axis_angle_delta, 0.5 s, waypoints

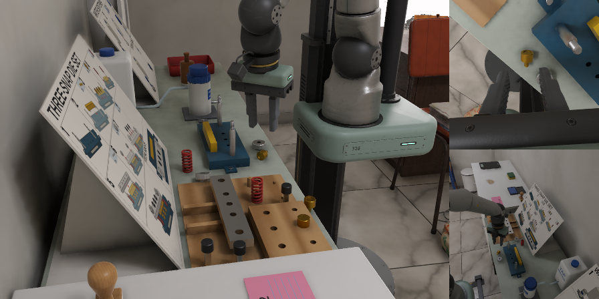R 258 -290 61, -10 7 -99, -61 -79 0, 34. Camera 1103 -512 421, -89 15 -43, 17 98 -1

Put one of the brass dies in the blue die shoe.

position: -1.1 0.2 -1.9; rotation: -0.45 -0.52 -0.72 10.3
